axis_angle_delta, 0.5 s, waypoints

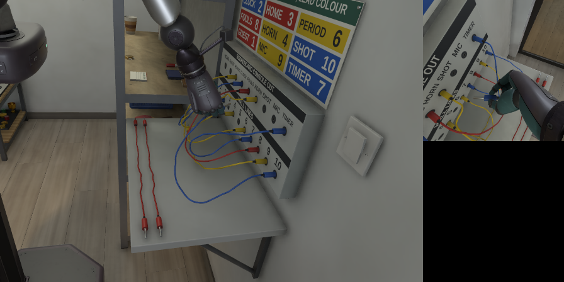R 601 -96 268, 47 57 -67, 18 -81 -56, 1, tips 12 35 124, 17 57 125, 7 45 63, -11 43 55, -22 42 50. Base. Camera 350 -807 607, 28 81 -51, 96 -25 13

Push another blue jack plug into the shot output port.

position: 7.3 -0.6 0.7; rotation: 0.40 0.10 -0.91 12.9; gripper: 0.0; thumb: 0.3 1.5 -0.5; index: 0.1 -1.4 -0.5; middle: 0.0 0.0 0.0; ring: 0.0 0.0 0.0; little: 0.0 0.0 -0.1
base: 0.0 0.0 0.0
